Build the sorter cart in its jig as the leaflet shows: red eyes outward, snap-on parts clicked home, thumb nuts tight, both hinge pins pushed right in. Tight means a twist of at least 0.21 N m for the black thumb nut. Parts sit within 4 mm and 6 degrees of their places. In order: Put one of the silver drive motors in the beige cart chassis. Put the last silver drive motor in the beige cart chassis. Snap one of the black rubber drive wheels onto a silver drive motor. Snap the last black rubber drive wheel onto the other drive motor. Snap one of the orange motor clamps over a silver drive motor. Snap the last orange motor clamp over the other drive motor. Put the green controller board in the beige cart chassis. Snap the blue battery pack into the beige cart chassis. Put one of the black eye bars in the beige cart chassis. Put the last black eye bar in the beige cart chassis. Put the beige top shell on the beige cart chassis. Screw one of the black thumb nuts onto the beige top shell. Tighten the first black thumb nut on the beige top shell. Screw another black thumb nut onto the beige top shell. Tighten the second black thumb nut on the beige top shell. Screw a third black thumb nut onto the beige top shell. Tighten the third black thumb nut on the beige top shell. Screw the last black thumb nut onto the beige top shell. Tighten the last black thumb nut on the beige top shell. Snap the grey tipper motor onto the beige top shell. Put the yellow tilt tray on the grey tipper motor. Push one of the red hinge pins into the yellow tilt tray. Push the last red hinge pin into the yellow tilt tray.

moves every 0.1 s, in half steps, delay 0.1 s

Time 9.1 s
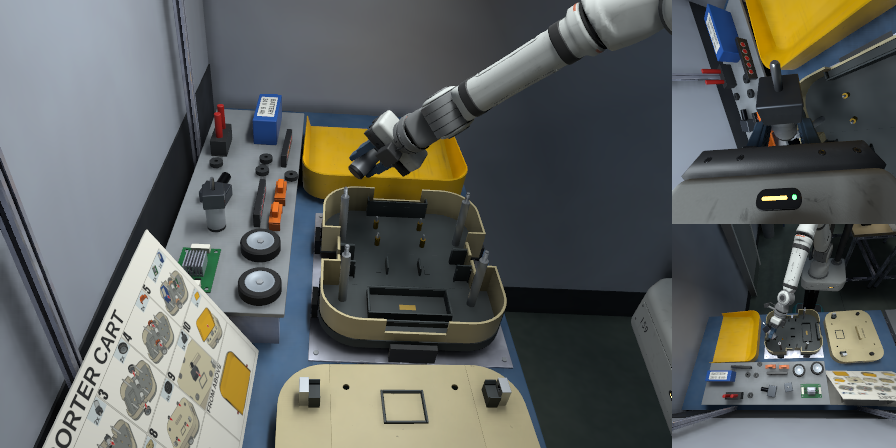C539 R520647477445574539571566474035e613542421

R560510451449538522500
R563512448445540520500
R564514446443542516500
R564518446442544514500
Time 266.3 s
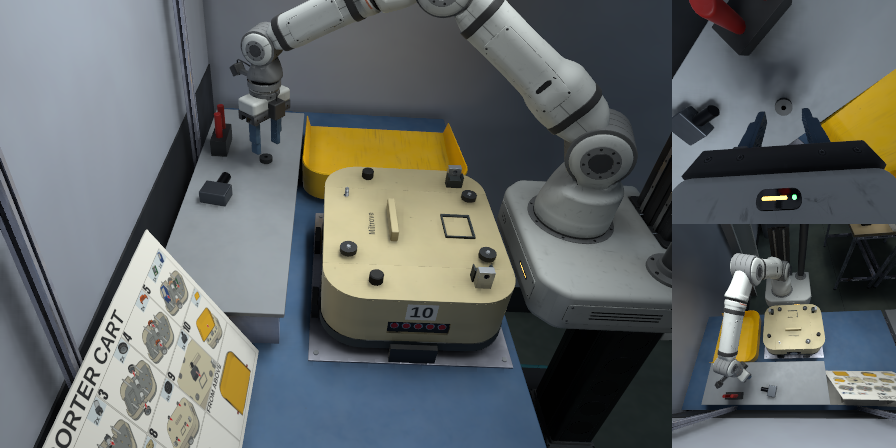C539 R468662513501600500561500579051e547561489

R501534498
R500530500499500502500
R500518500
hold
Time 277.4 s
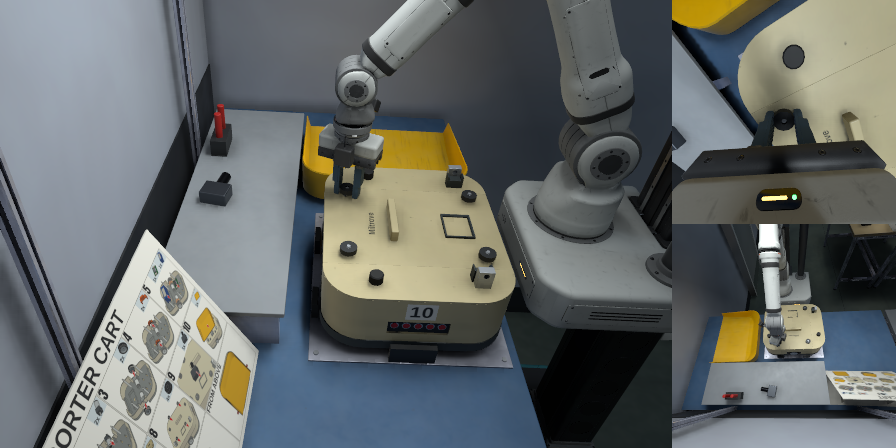C539 R513656467500600500588500453027e579532466

R501498498499624502500
R500498500499624502500
R500498500500624500500
R500498500500624500500
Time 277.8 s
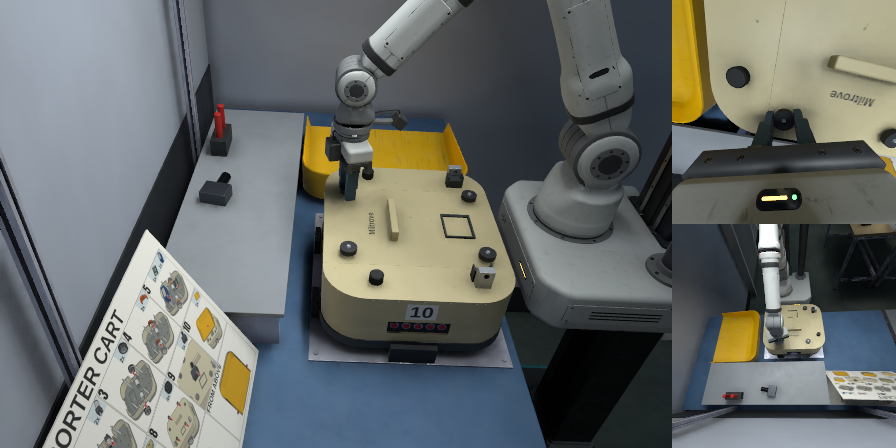C539 R513656467500600500519500402027e579532466

R500498500500624500500
R500498500500626500500
R500498500500626500500
R500498500500624500500
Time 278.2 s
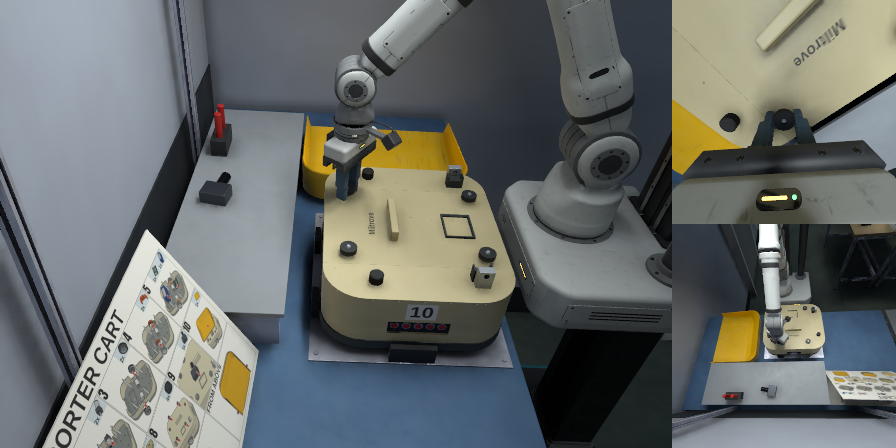C539 R513657467501600500434500424027e578532466

R500498500502624501500
R500498500502624501500
R500498500500624500500
R500498500500624500500
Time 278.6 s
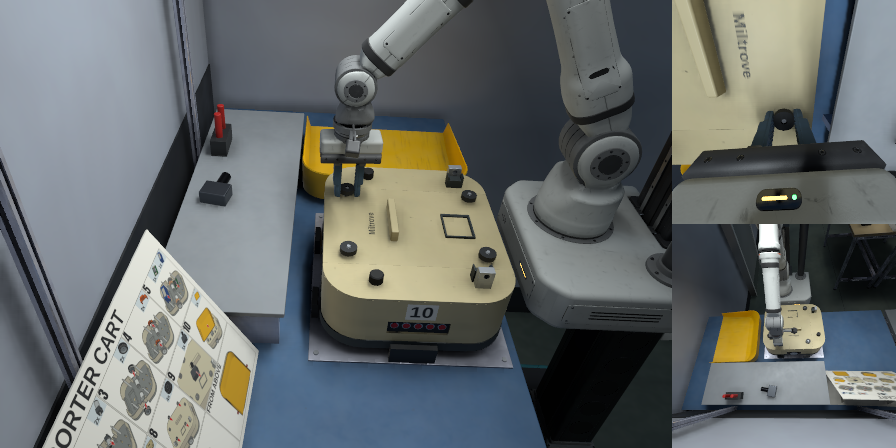C539 R513657467501600500400501504027e578532466

R500498500502624501500
R500498500500624500500
R500498500500624500500
R500498500502616501500
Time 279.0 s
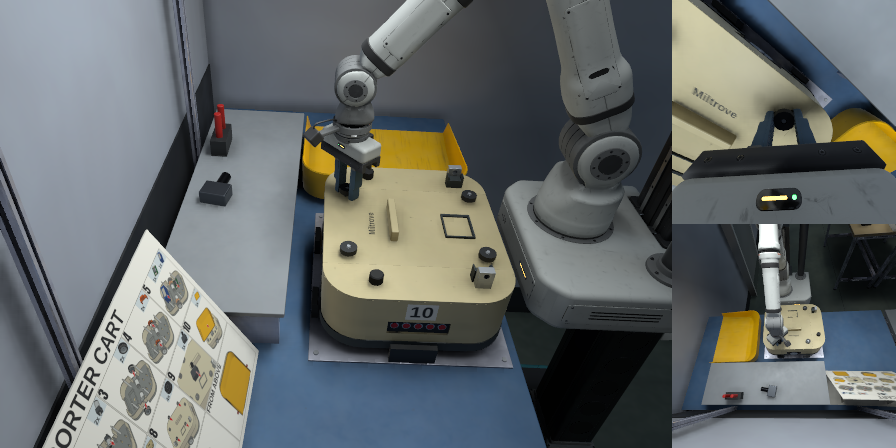C539 R513657467501600500440501580027e578532466

R500498500500576500500
R500498500500530500500
hold
hold
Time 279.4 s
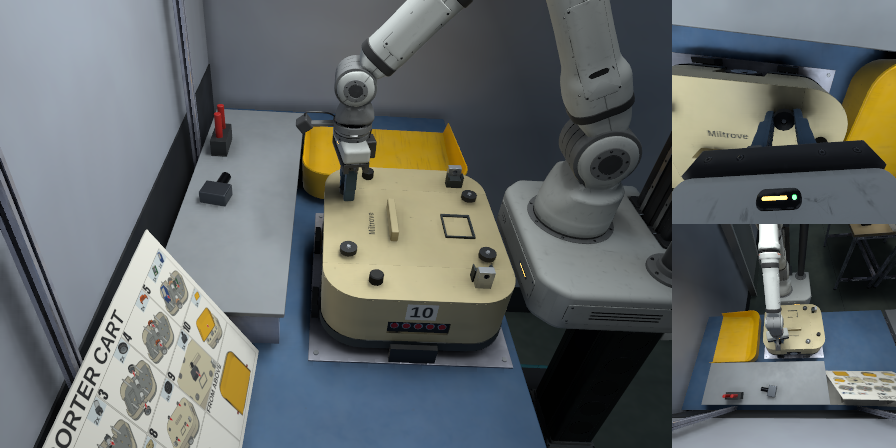C539 R513657467501600500481500598027e578532466

hold
hold
R501496498
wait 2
R503496499500450500510
R503496499500400500508
R503496499500378500500
R501496498500376500500
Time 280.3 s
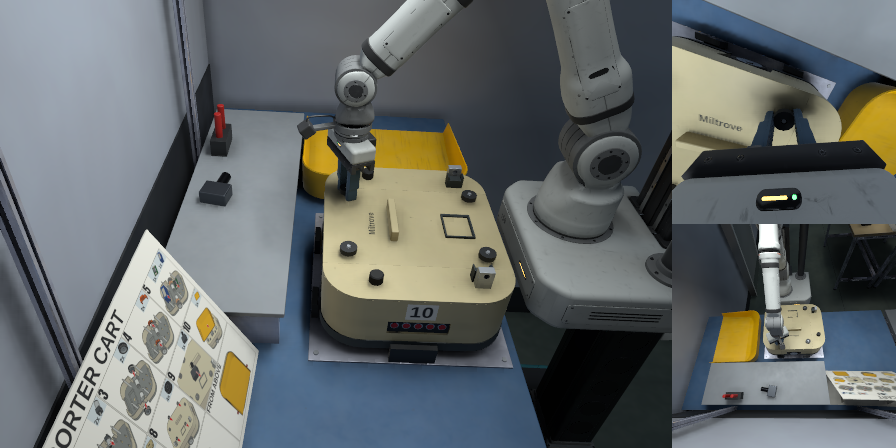C539 R513657467501600500449500586028e578532466

R500498500500376500500
R500500500500376500500
R502500501500376500500
R502500501500376500500
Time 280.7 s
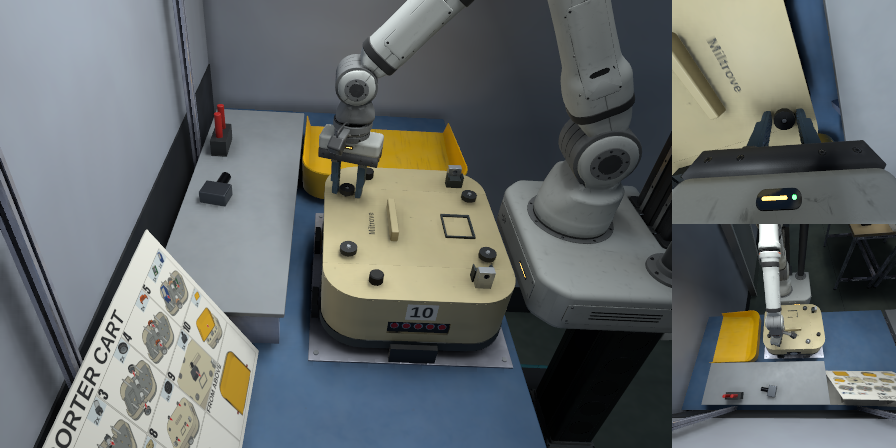C539 R513656467500600500401500514035e579531465

R500500500500376500500
R500500500500376500500
R500500500501376498500
R500500500501376498500
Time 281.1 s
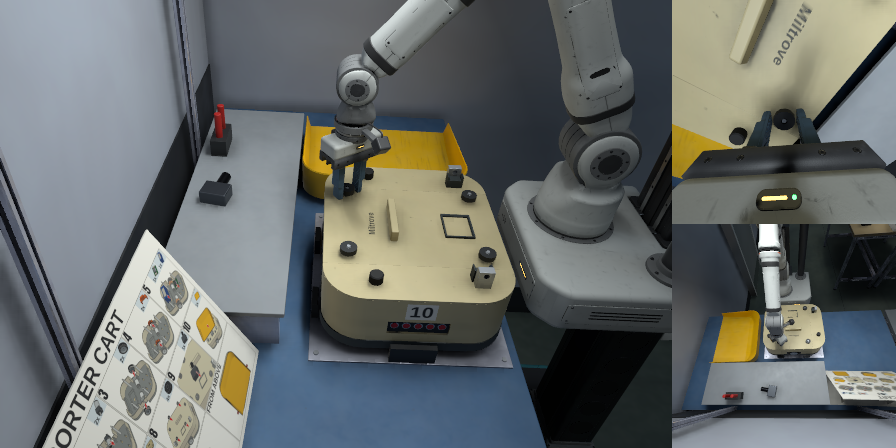C539 R513656467500600500427500432035e579531466

R500500500500376500500
R500500500500376500500
R500498500500376500500
R500500500500376500500
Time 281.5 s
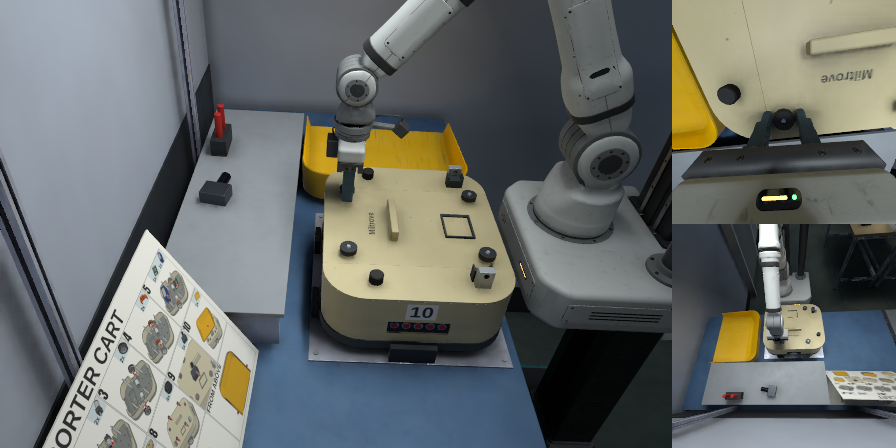C539 R513656467500600500507500400035e579532466

R500500500500376500500
R502500501500374500500
R500498500500374500500
R500498500500376500500
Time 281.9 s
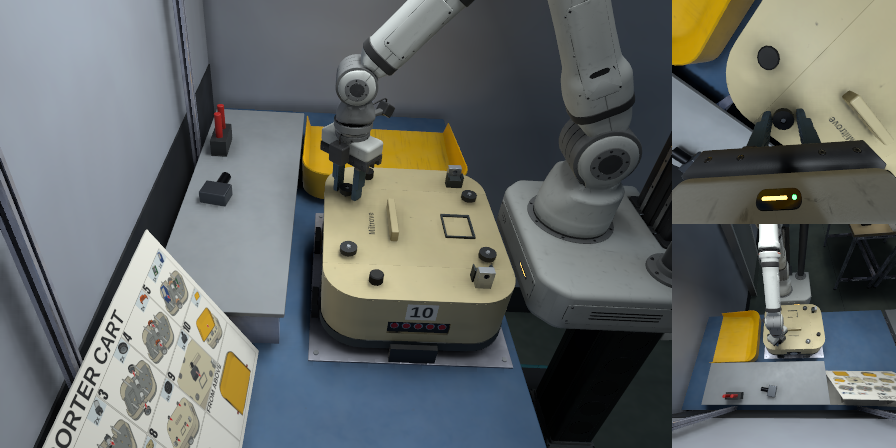C539 R513656467500600500583500444035e579532466

R500500500502376501500
R500500500502376501500
R500500500500376500500
R500500500500392500488
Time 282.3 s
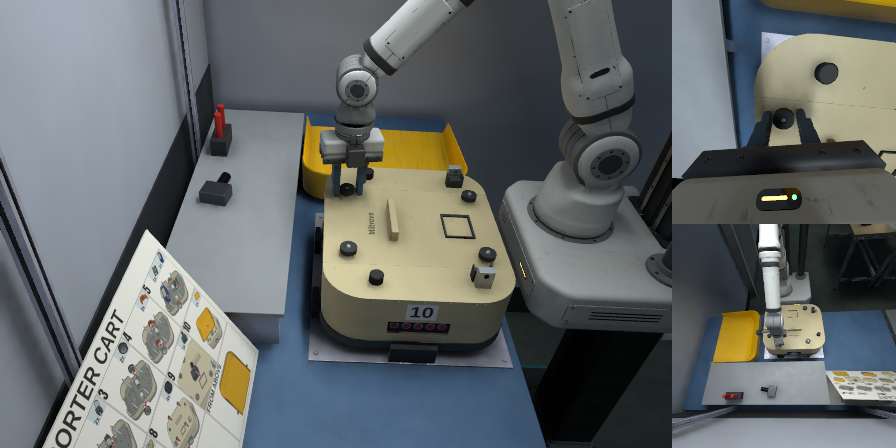C539 R513656467500600500596500530035e579532466

R502500501500476500500
R500498500500566500500
R500498500500614500500
R502498501500624500500
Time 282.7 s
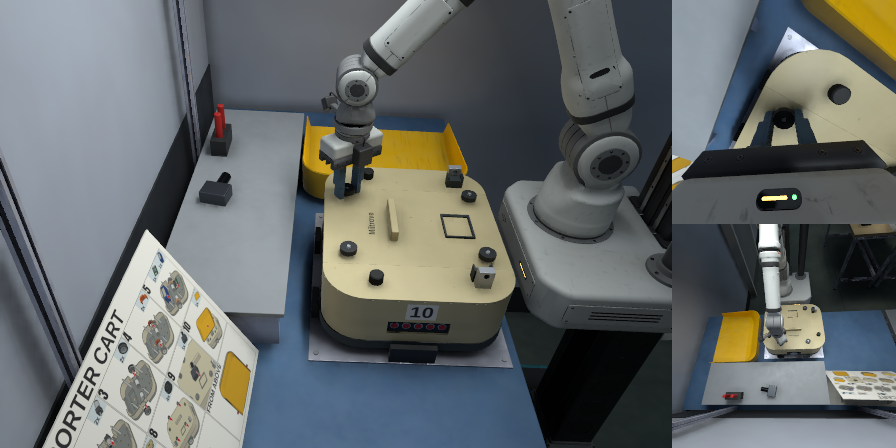C539 R513656466500600500587500549028e579532466

R502498501500626500491
R502500501500624500500
R503498499500624500500
R503498499500624500504
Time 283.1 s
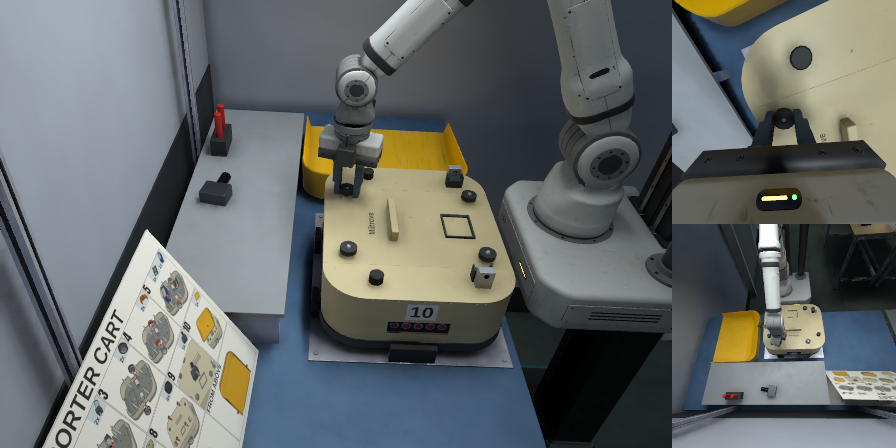C539 R513656467500600500593500463027e579532466

R503498499500624500500
R503498499500624500500
R503498499500626500500
R503498499500626500500
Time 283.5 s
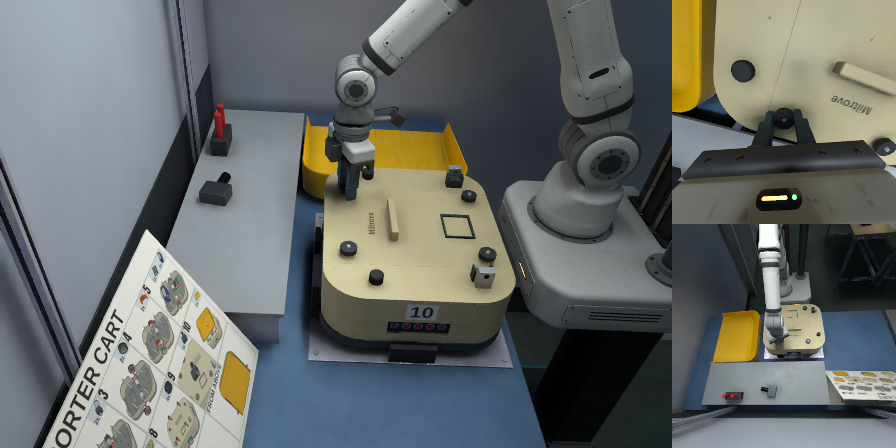C539 R513656467500600500530500404027e579532466

R503498499500624500500
R503498499500624500500
R503498499500624500500
R504498497500624500500
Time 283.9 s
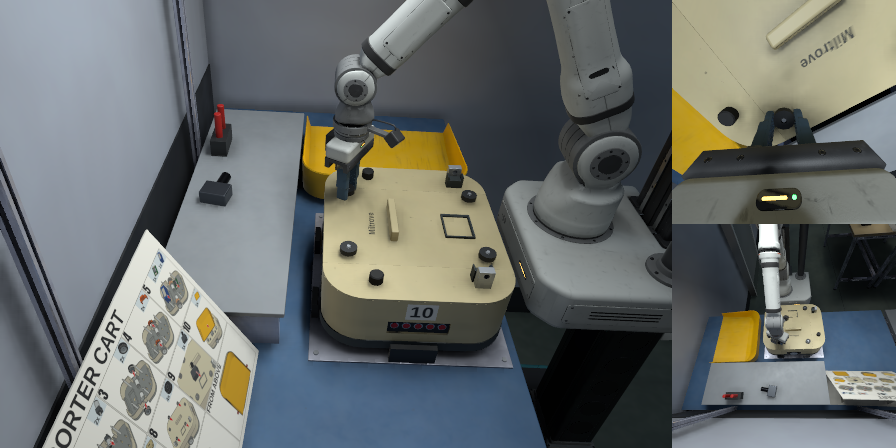C539 R513656467501600500444500417027e579532466

R504498497500624500500
R504498497500624500500
R502498497500624500500
R502498497500626500500
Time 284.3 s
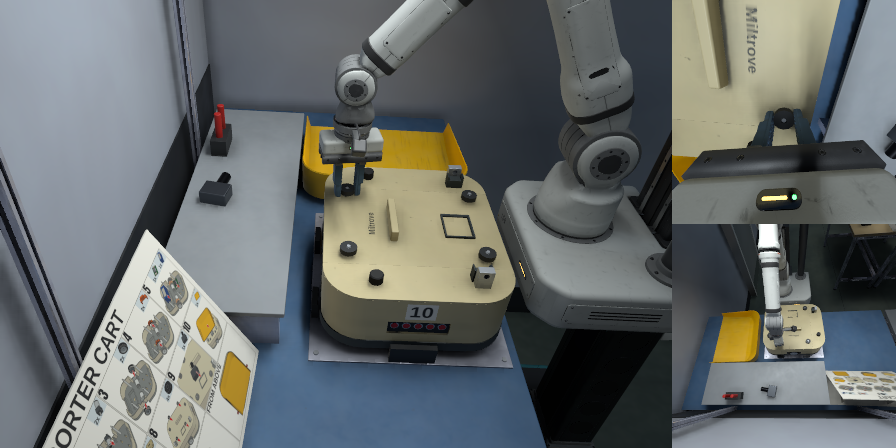C539 R513656467500600500400500492027e579532466

R501498498500626500500
R501498498500624500500
R501498498500624500500
R501498498500616500500
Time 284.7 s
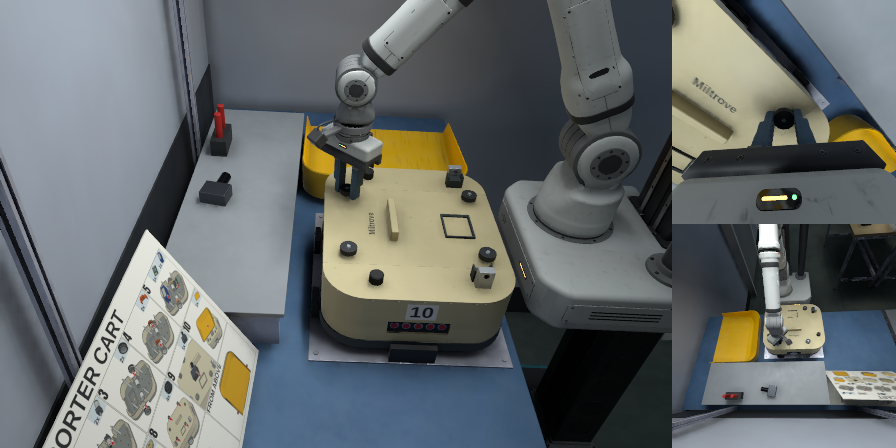C539 R513656467500600500432501573027e579532466

R501498498500574500500
R501498498500530500500
hold
hold
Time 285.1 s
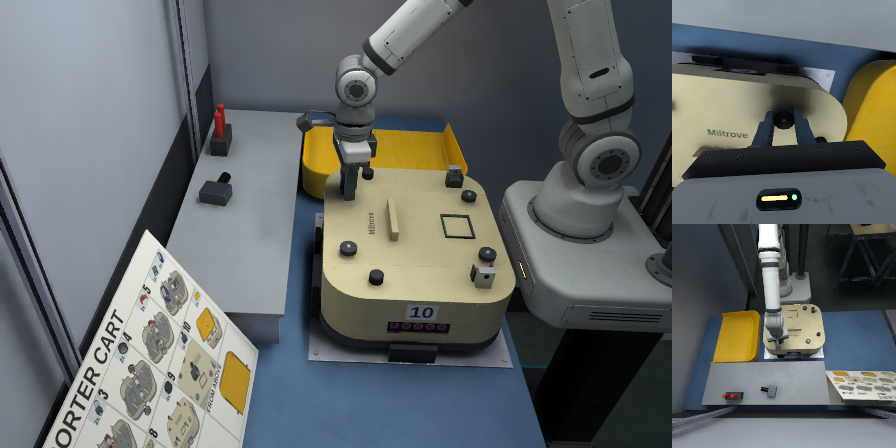C539 R513656467500600500481500598027e579532466

R501498498500450500510
R501498498500400500508
R501498498500376500500
R500498500500374500500
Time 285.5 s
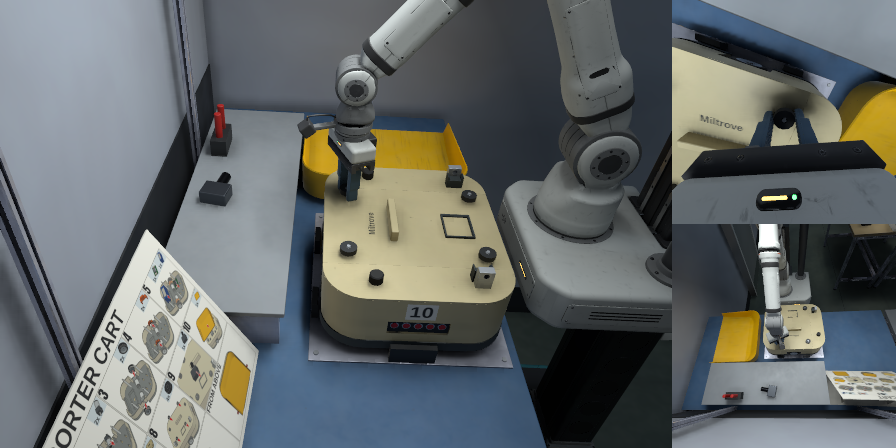C539 R513656467501600500450501587035e579532466

R500500500500374500500
R500500500500376500500
R500500500500376500500
R500498500500376500500
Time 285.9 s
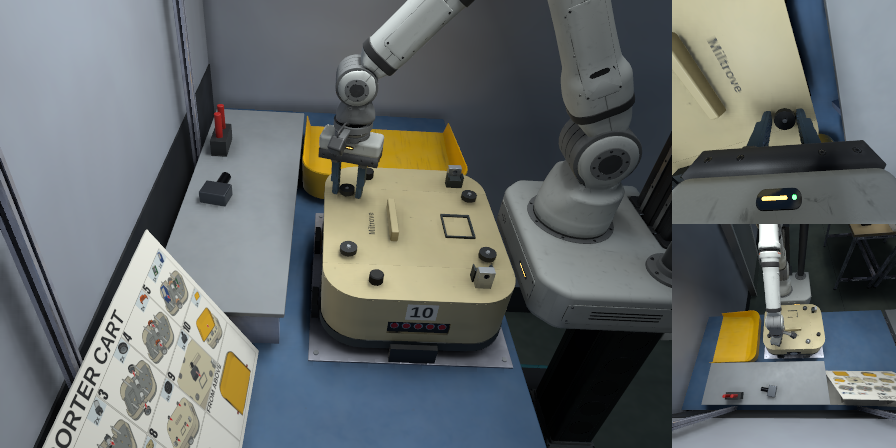C539 R513656466500600500401500514035e579532465

R500500500500376500500
R502500501500376500500
R502500501500376500500
R500498500500376500500
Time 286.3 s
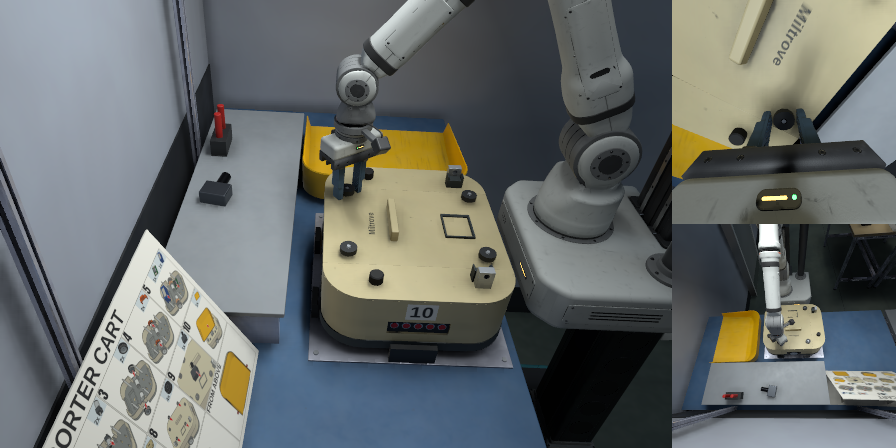C539 R513656466500600500427500432035e579532466

R500500500501376498500
R500500500501376498500
R500500500500376500500
R500498500500374500500
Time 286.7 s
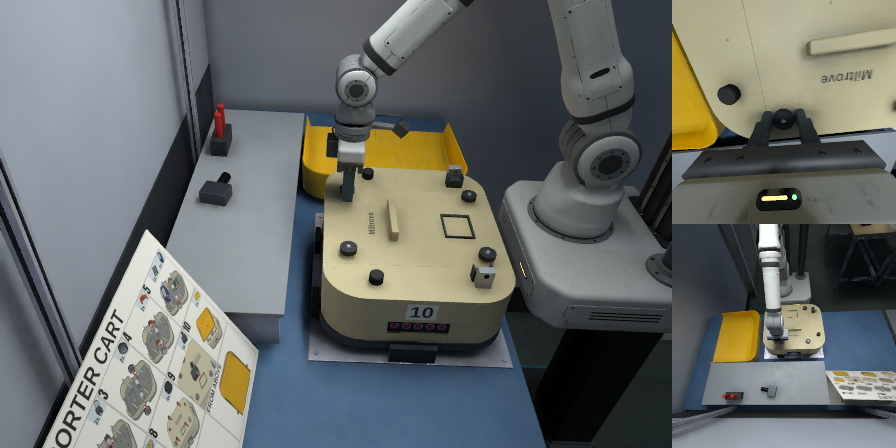C539 R513656467501600500507500400035e579532466

R500500500500374500500
R500500500500376500500
R500500500500376500500
R502498501500376500500
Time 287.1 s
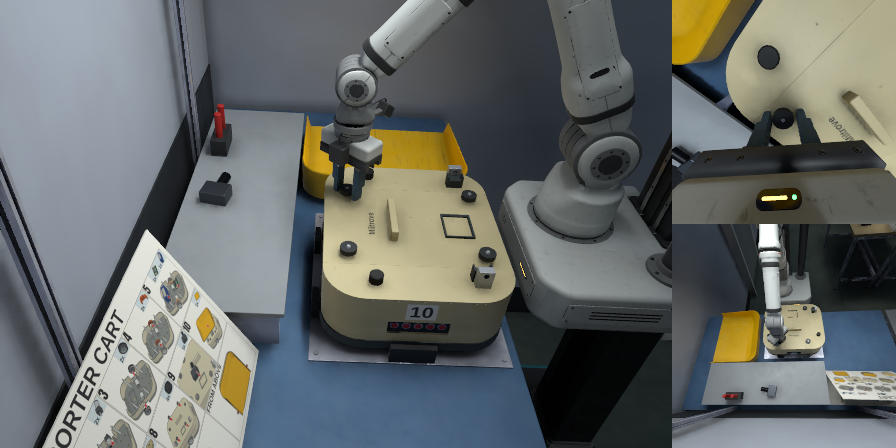C539 R513656466501600500583499444035e579532466

R500500500500376500500
R500500500500376500500
R500500500500376500500
R500498500500392500488
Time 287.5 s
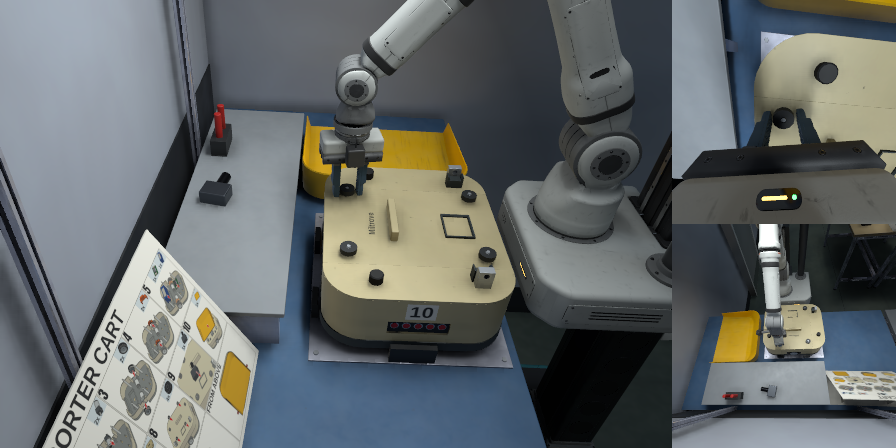C539 R513656467501600500596499530035e579532466

R500500500500476500500
R500500500500566500500
R500500500500614500500
R500500500500624500500
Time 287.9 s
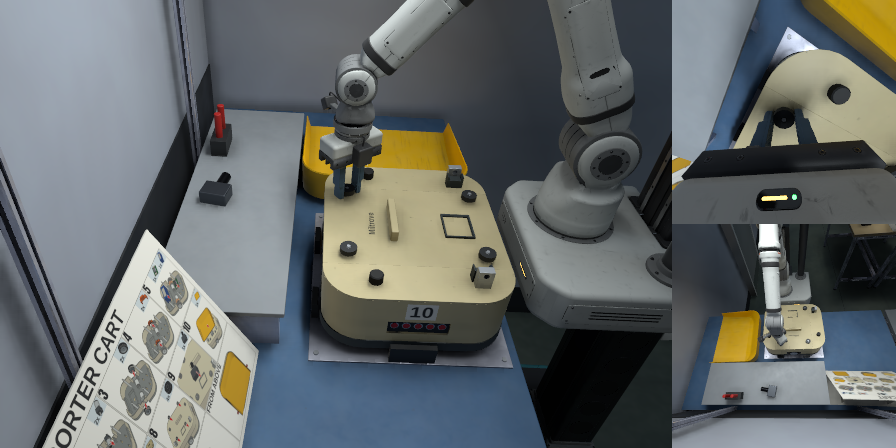C539 R513656466501600500587500549029e579532466

R502500501500624500500
R502500501502624501490
R502500501502626501500
R502500501500626500500
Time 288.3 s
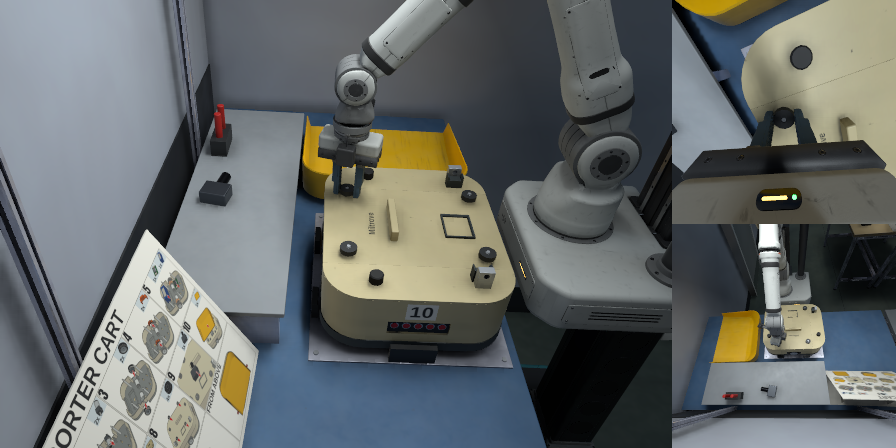C539 R513656466501600500593499463029e579532466

R503500499499624502500
R503500499500624500500
R504500500500624500500
R504500500500624500500
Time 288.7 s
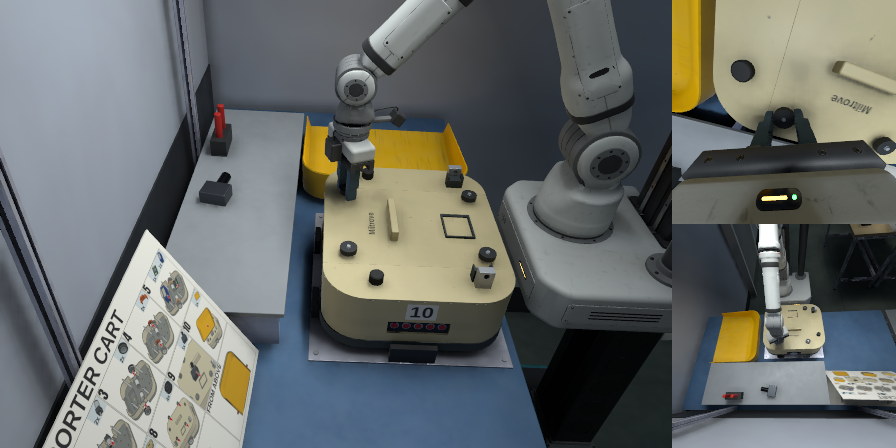C539 R513656467500600500529500404029e579532466

R503498499500624500500
R504498497500624500500
R504498497500624500500
R504498497500624500500
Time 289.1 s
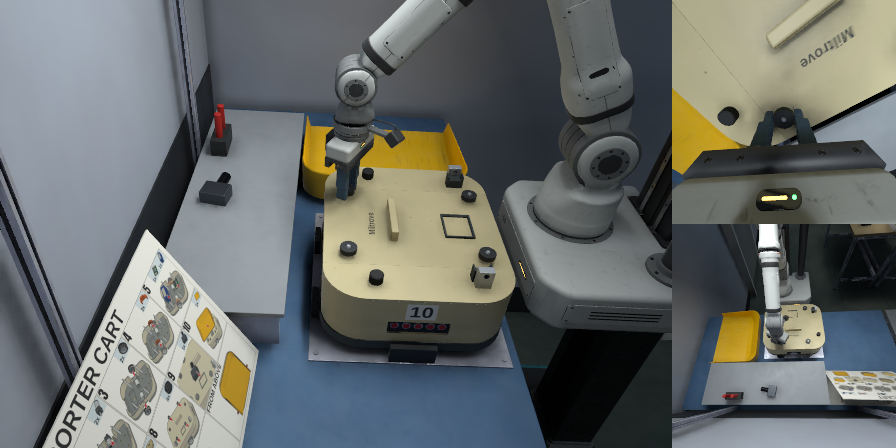C539 R513656467500600500444500417029e579532466

R504498497500626500500
R504498497500626500500
R502498497500624500500
R502498497500624500500
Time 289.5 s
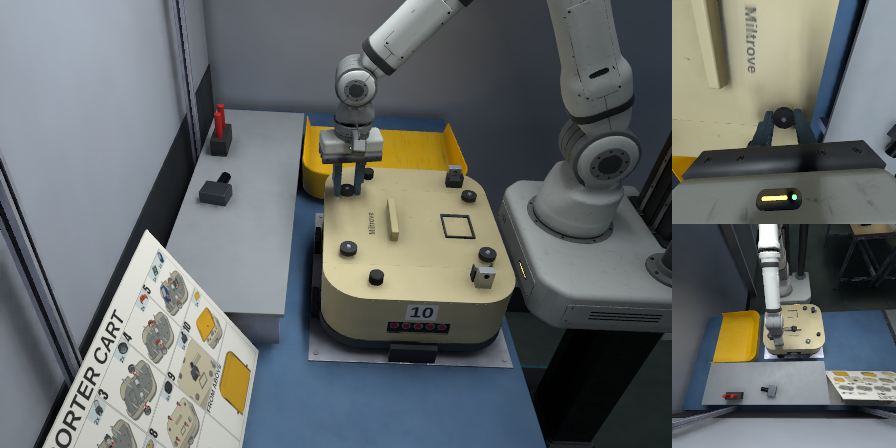C539 R513656467500600500400500493029e579532466

R502498497499624502500
R502498497499624502500
R501498498500624500500
R501498498500616500500
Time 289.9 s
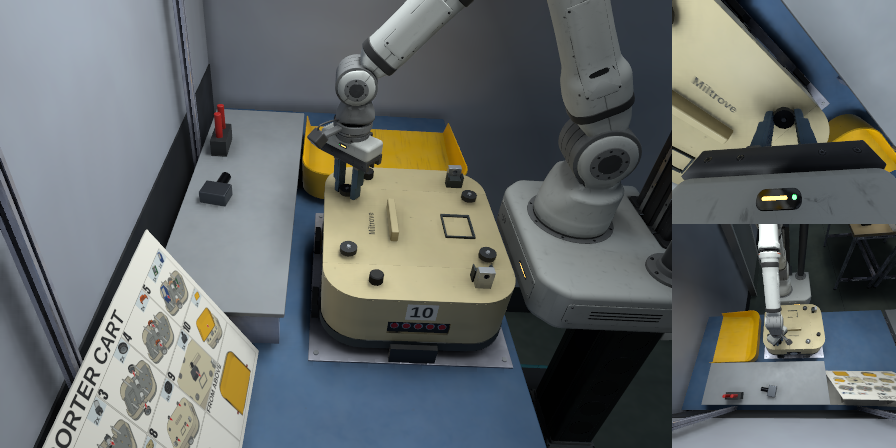C539 R513656467501600500432500573029e579532466

R501498498500574500500
R501498498500530500500
hold
hold
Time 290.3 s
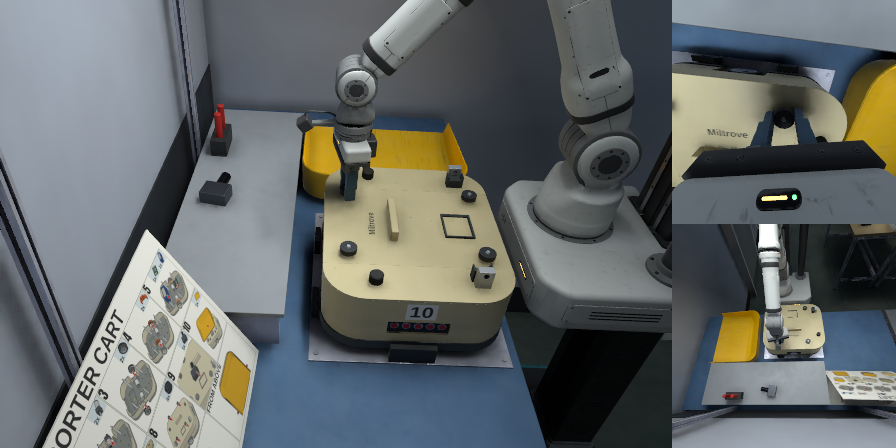C539 R513656467501600500481500598029e579532466

R501498498500450500510
R501498498500400500506
R500498500500376500500
R500500500500374500500
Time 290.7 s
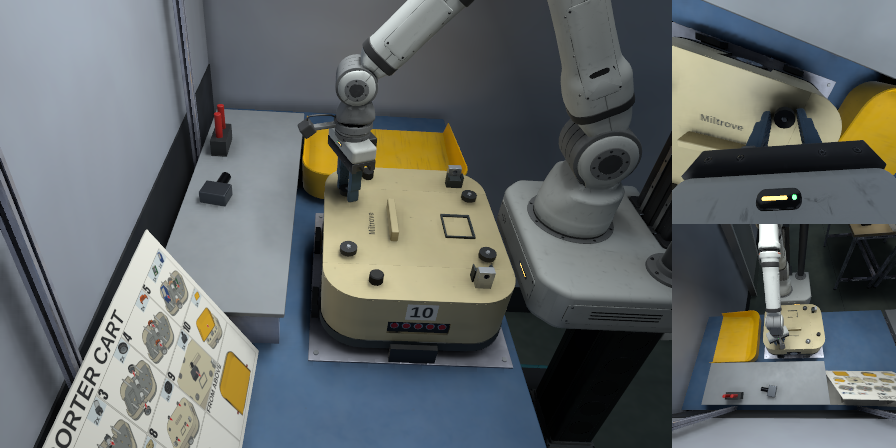C539 R513656466501600500450500586039e579532465

R500500500500376500500
R500500500500376500500
R500500500500376500500
R500500500500376500500
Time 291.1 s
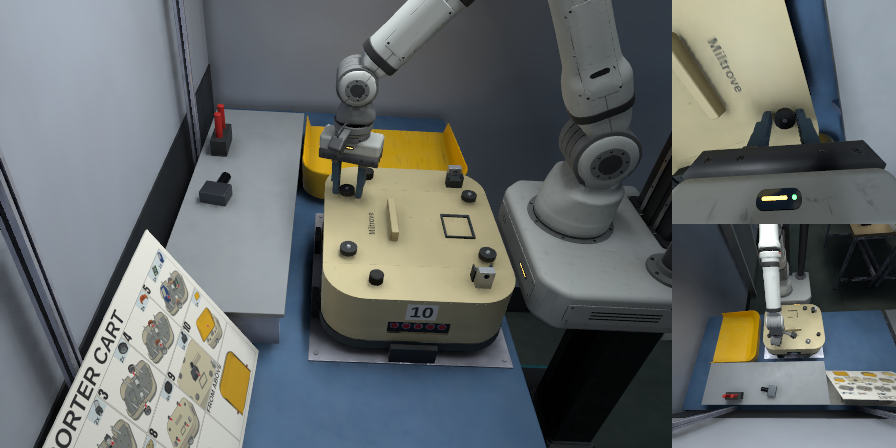C539 R513656466500600500401500514035e579532465

R500500500500376500500
R500498500501376498500
R500498500501376498500
R500500500500376500500
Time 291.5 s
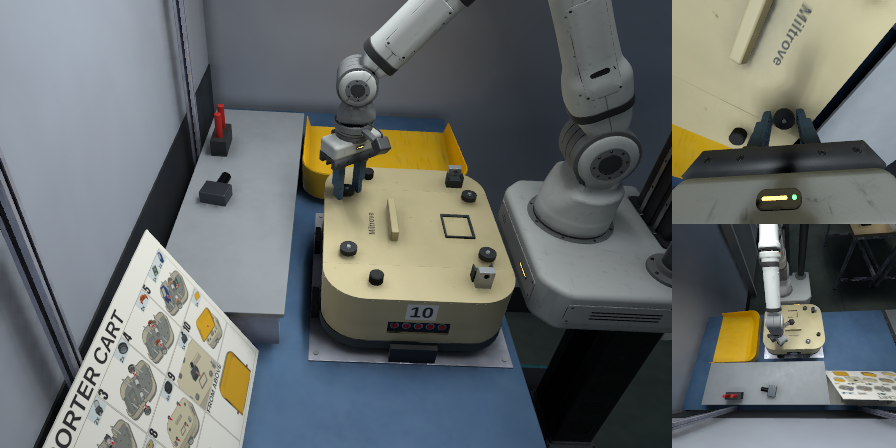C539 R513656467500600500427500432035e579532465

R500500500500376500500
R502500501500376500500
R500500500500376500500
R500500500500376500500
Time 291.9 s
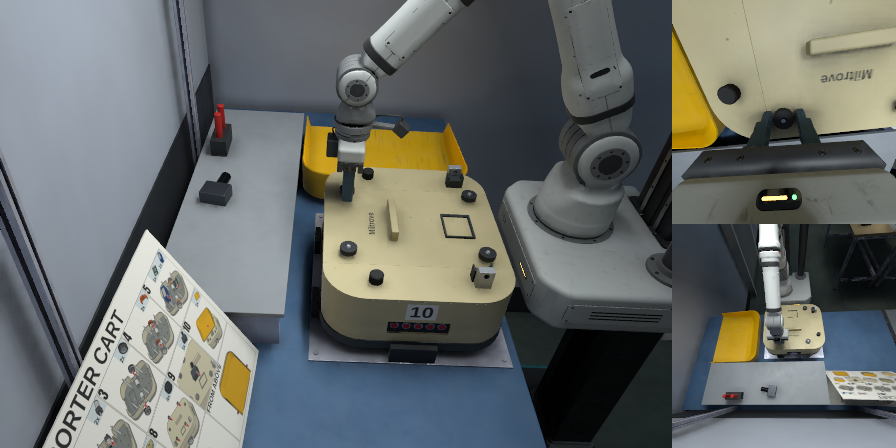C539 R513656467500600500508500400035e579531466

R500500500501376498500
R500500500501376498500
R500498500500374500500
R500498500500374500500
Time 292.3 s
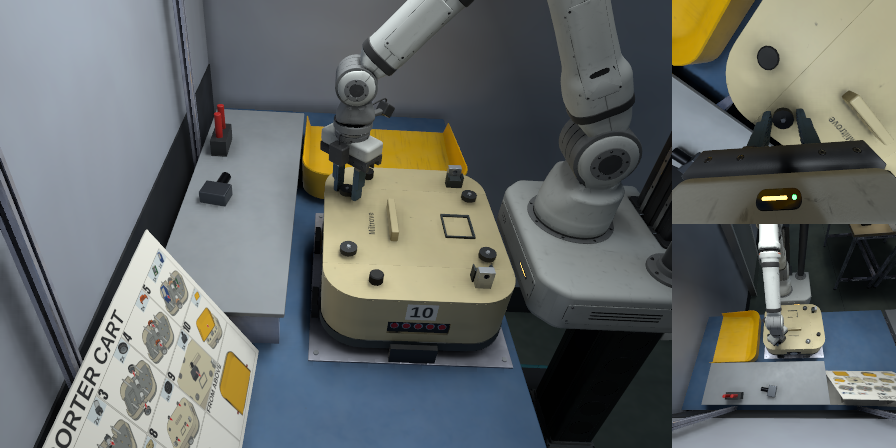C539 R513656466501600500582499443035e579532465

R502500501500376500500
R500500500500376500500
R500500500500376500500
R500498500500392500485
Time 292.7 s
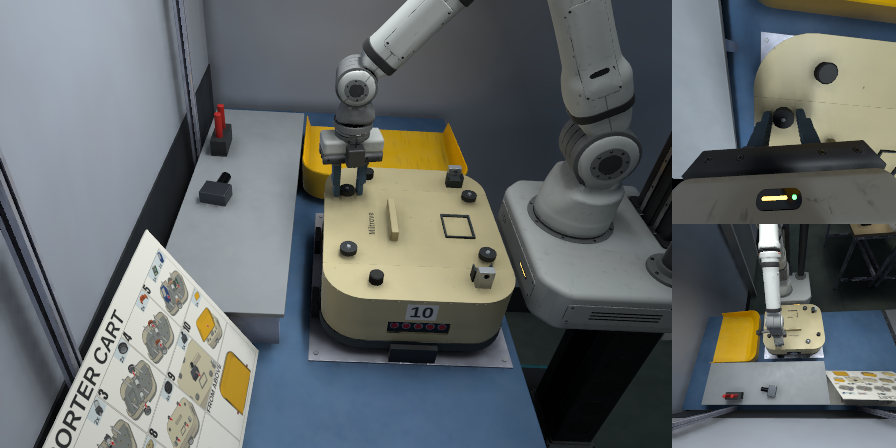C539 R513656467501600500596499530035e579532466

R500500500500476500500
R500500500500566500500
R500500500499614502500
R502500501500624500500
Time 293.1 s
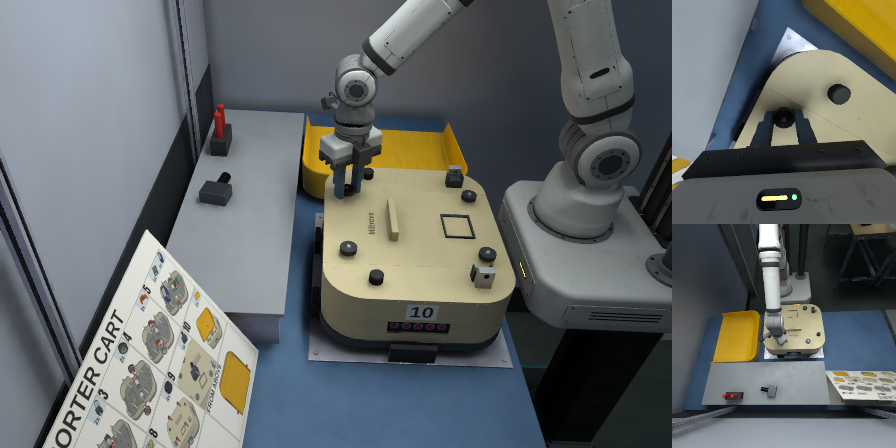C539 R513656467501600500587499549028e579532465

R502500501500624500500
R502498501500624500500
R502498501500624500490
R502498501500624500500
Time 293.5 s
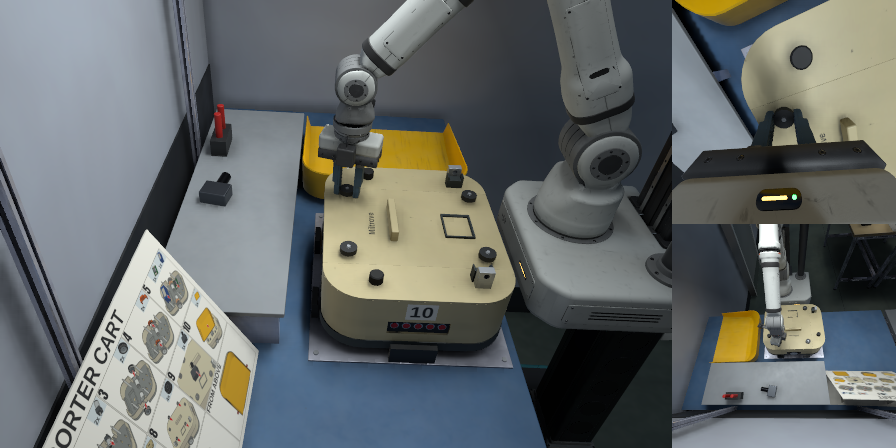C539 R513656466500600500593500463027e579532466

R503498499500624500500
R503498499500626500500
R503498499500626500500
R503498499500624500500
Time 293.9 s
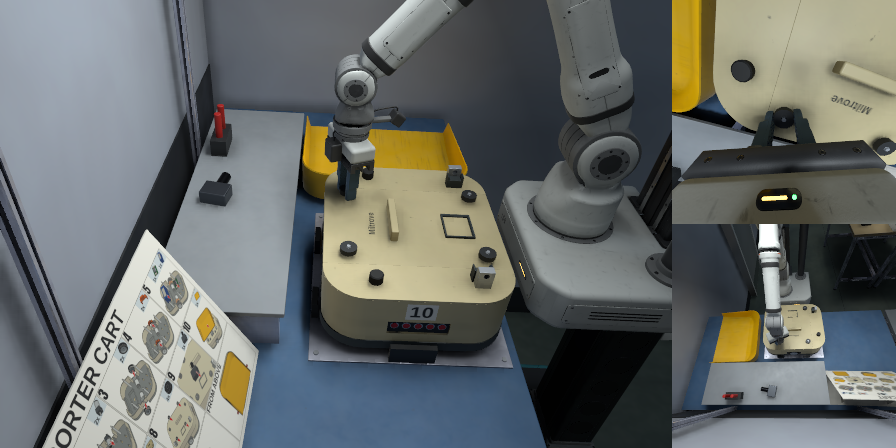C539 R513656467500600500529500404027e579532466

R503498499500624500500
R504498497500624500500
R504498497500624500500
R504498497500624500500
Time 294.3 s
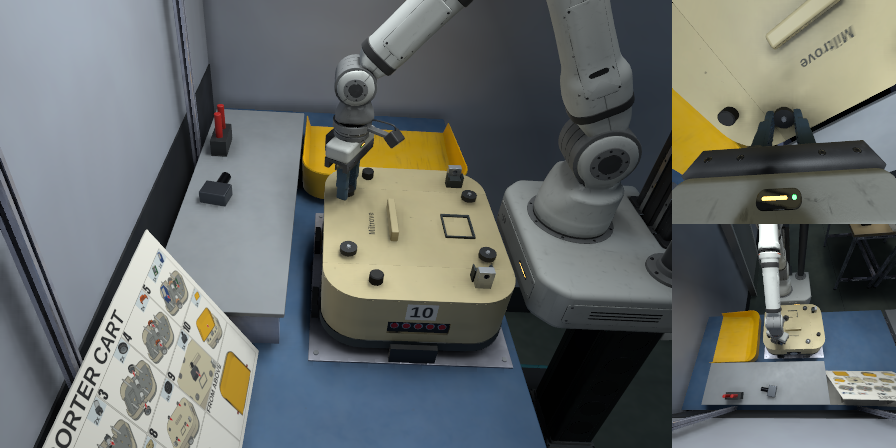C539 R513656467500600500444500417027e579532466

R504498497500624500500
R504498497500624500500
R502498497499624502500
R502498497499626502500
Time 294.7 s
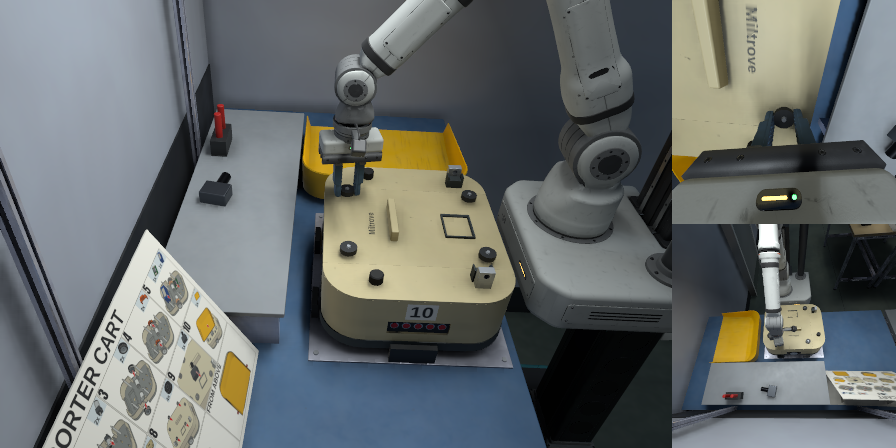C539 R513656467501600500400501492027e579532466

R502498497500626500500
R502498497502624501500
R501498498502624501500
R501498498502616501500
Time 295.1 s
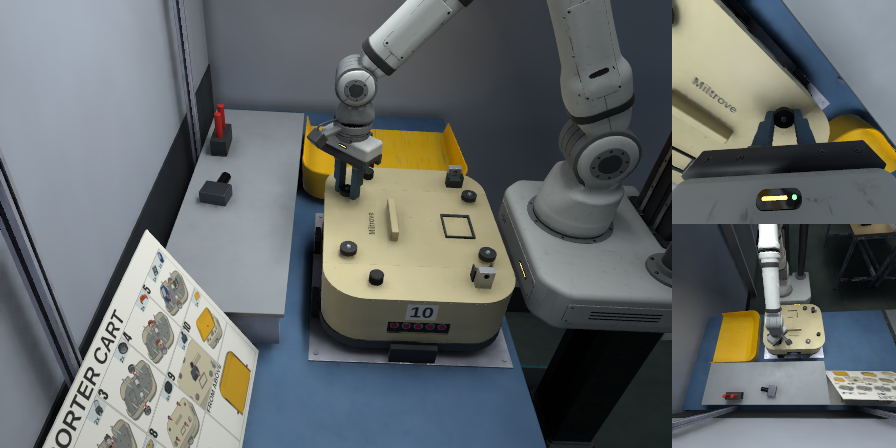C539 R513656467501600500432501573027e579532466

R501498498502576501500
R501498498502532501500
hold
R501498498500504500500
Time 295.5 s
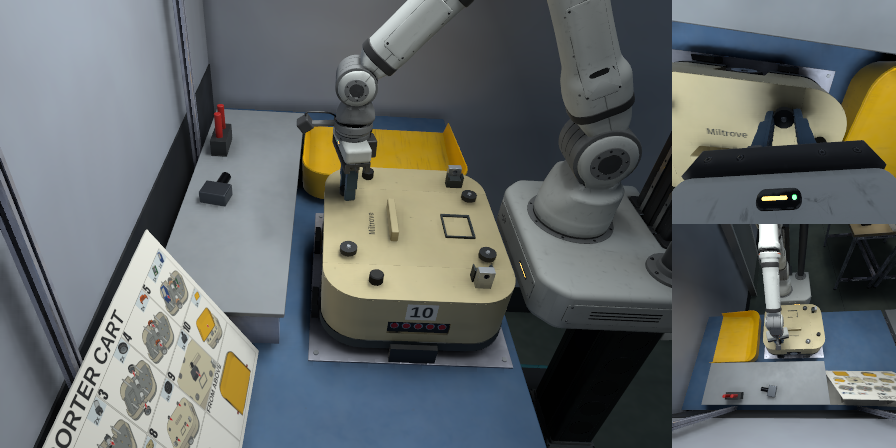C539 R513656467500600500479500598027e579532466

hold
hold
R501498498500454500510
R501498498500404500508
R499498497500376500500
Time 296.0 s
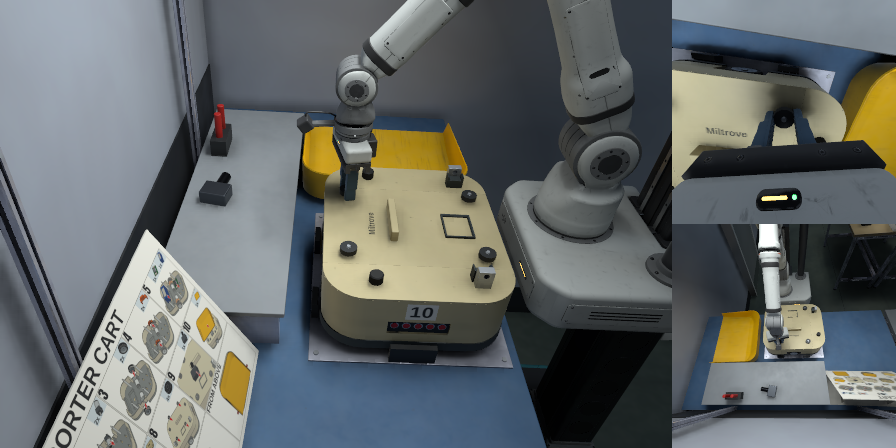C539 R513656467500600500469500595027e579532466

R500498500500374500500
R499500502500376500500
R500500500500376500500
R500500500501376498500
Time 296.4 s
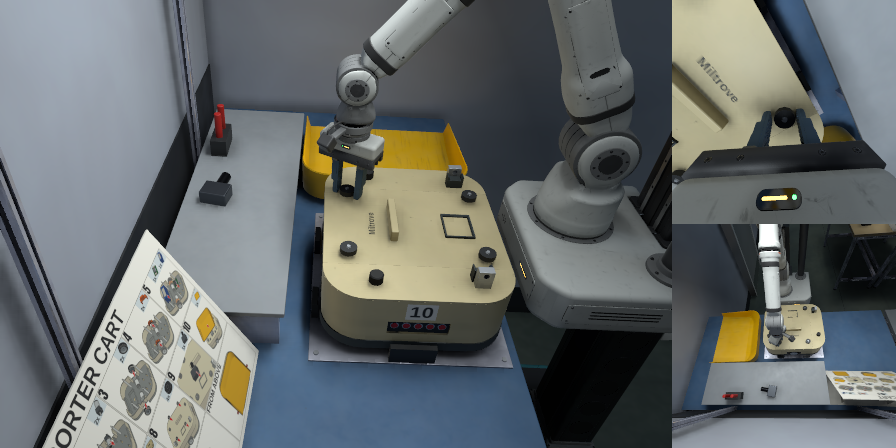C539 R513656467500600500407500536035e579531466

R500498500501376498500
R500500500500376500500
R500500500500376500500
R502500501500376500500
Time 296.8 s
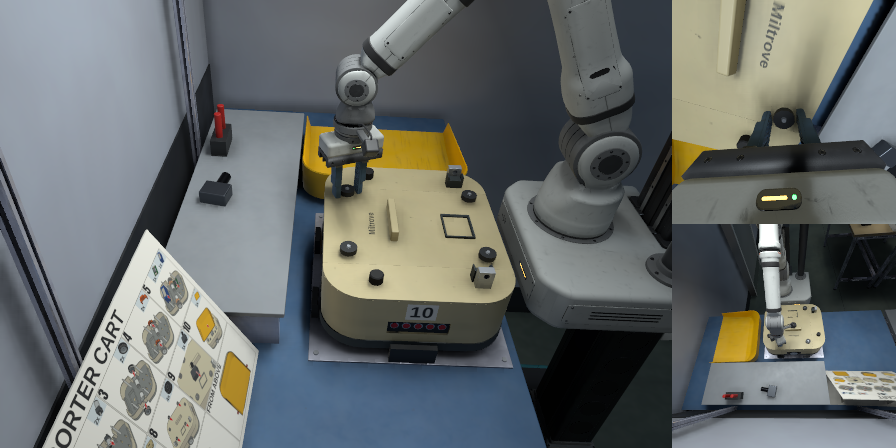C539 R513656466500600500414500450035e579532465

R500498500501376498500
R500498500501376498500
R500500500500376500500
R502500501500376500500
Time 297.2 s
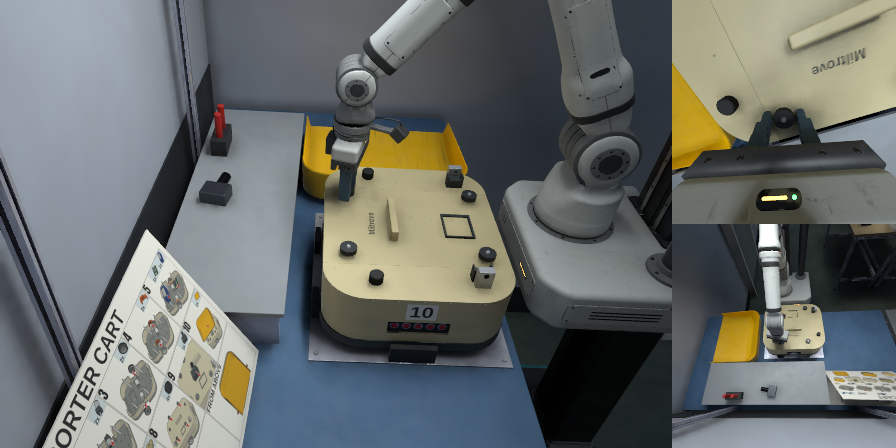C539 R513656467500600500485500401035e579532465

R502500501500376500500
R500500500501376498500
R500500500501392498485
R500500500500474500500
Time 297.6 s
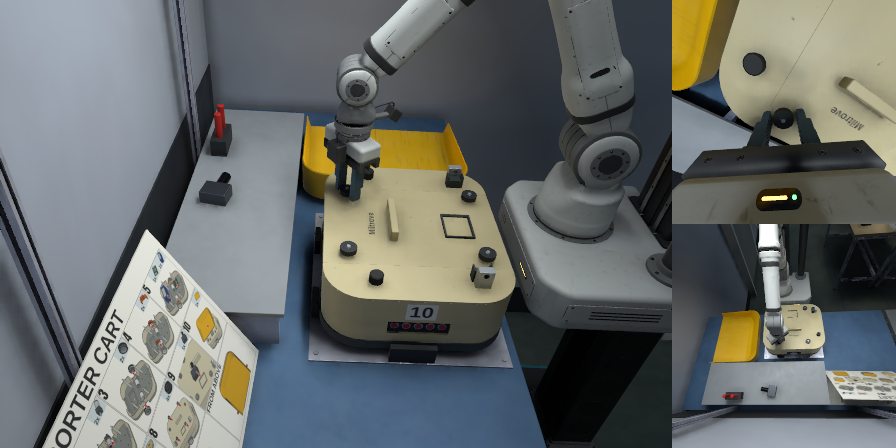C539 R513656467500600500568500427035e579532466

R500498500499564502500
R503500499500614500500
R503500499500626500500
R501500498500626500500
